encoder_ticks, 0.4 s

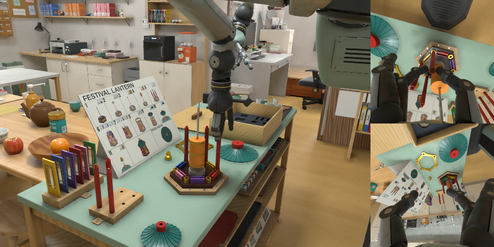R joints 124 76 -124 97 -70 32 -50, 503 -395 1127, 11 48 -87, -97 24 1, 59, tips 0 -39 145, 23 102 130, 0 37 146, -23 102 129. L joints 97 3 -114 109 -63 -2 111, 388 -44 962, 1 -4 -100, -13 99 -4, 14, tips 0 16 143, 23 -78 145, 0 -15 146, -23 -81 144. Torso joints 846. Base. Camera 78 792 1310, 43 -84 -33, -89 -46 1
3459,2909,640,3155,1250,2414,1477,59,0,-39,145,23,102,130,0,37,146,-23,102,129,3156,2083,747,3287,1336,2029,3316,14,0,16,143,23,-78,145,0,-15,146,-23,-81,144,846,0,0,2048

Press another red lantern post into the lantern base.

3459,2910,640,3155,1249,2414,1477,59,0,-39,145,23,102,130,0,37,146,-23,102,130,3161,2085,752,3292,1332,2033,3320,20,0,19,144,23,-93,137,0,-18,146,-23,-97,133,846,0,0,2048
